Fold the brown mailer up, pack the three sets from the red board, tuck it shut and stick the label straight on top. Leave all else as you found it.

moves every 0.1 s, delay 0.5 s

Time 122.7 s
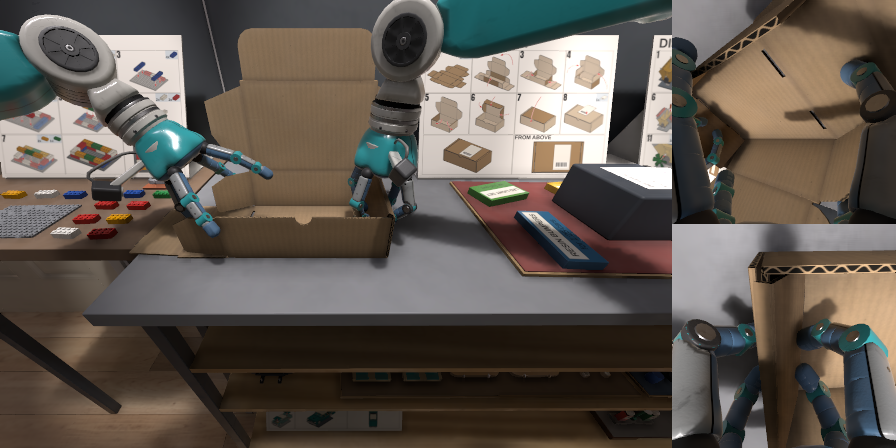C535 R513552331492600501430494571033t500474621i521500619m500521619r474500621e581480299 L460547332558581501419558487121t500560625i579500620m500426623r425500622e385508274 E500536

R509500500 L504515497
R513500498 L509515495
R519500496 L515515492
R523500495 L519515490
R525500494 L521515488498498497500
R525500494499499499500 L521515488
R520500495 L517515490
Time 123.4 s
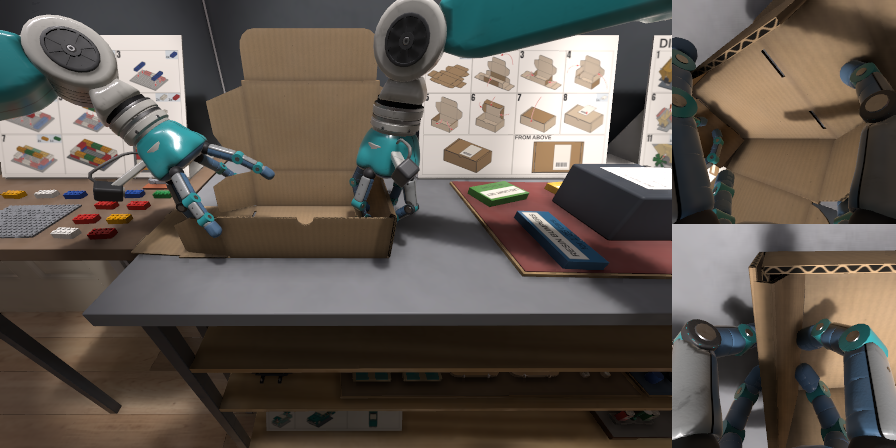C535 R514552330492600501430494571033t500474621i521500619m500521619r474500621e582480299 L461547332558581501420558487121t500560626i579500620m500426623r425500622e385508274 E500536

R515500497 L511515492
R510500499500499498500 L506515494
hold
hold
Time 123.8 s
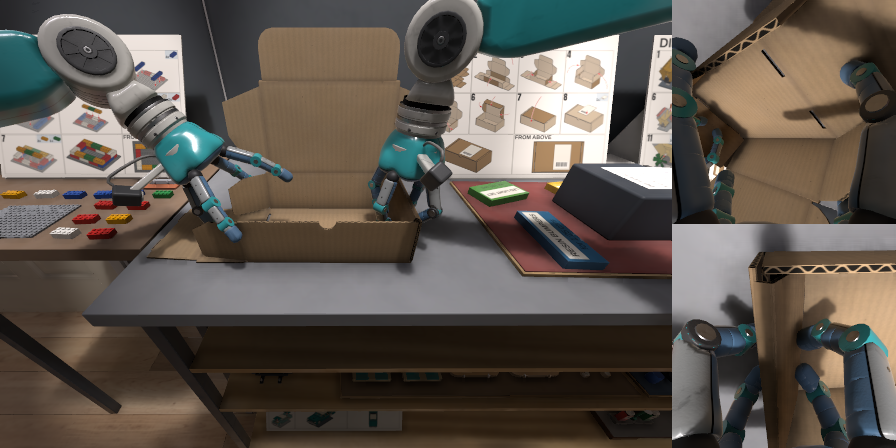C535 R523552328492600500430494571033t500474621i521500619m500521619r474500621e591479297 L469547329559581502420558486121t500560626i579500620m500426623r425500622e388510276 E500536

hold
R500499500500500500500
hold
hold
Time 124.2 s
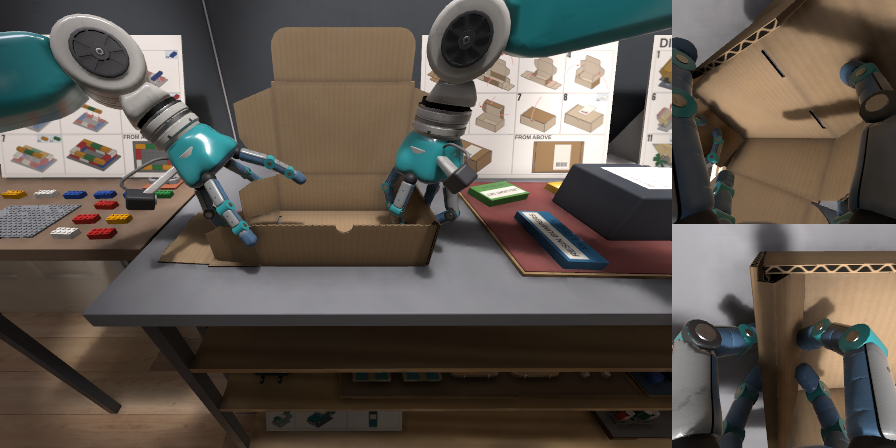C535 R526552327492600500429494571032t500475620i521500619m500521619r474500621e594479296 L472547328558581502420558486121t500560626i579500620m500426623r425500622e390510276 E500536

hold
hold
hold
hold
hold
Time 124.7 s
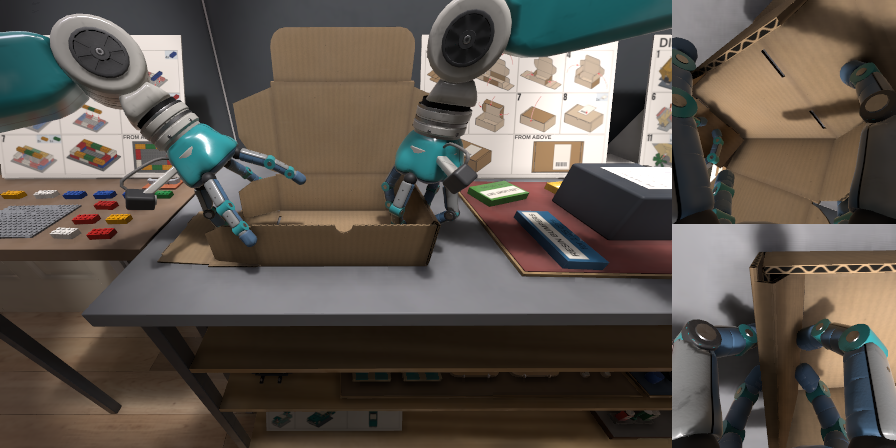C535 R526552327492600501430494571032t500475620i521500619m500521619r474500621e594479296 L472547328558581502420558486121t500560626i579500620m500426623r425500622e389510276 E500536

hold
hold
R501500500500499499500
hold
R501499500499500499500
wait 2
R503497501506499497500t500518492r529500484
R505494502513500495500t500512495i484500492m500485492r523500489
R506492504516501494500t500498500i502500500m500503500r504500498
